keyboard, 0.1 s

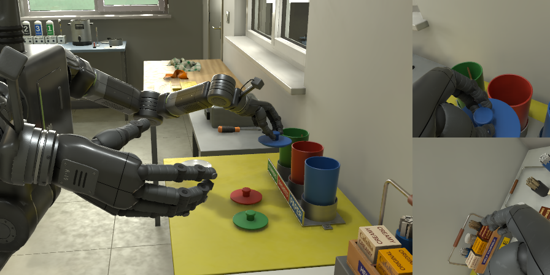R -42 202 510, 65 8 75, 69 34 -64, 96, tips 15 -12 123, 21 106 124, 4 106 125, -13 107 122, -28 104 102. L 200 446 1258, 49 86 -14, -51 15 -85, 15, tips 15 -31 124, 25 -62 126, 5 -60 125, -10 -42 56, -22 -42 51. Base. Camera 662, 0 34 94, 100 0 0

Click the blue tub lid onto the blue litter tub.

L> d18 r2 s15 e1 x15 index -1 2 0
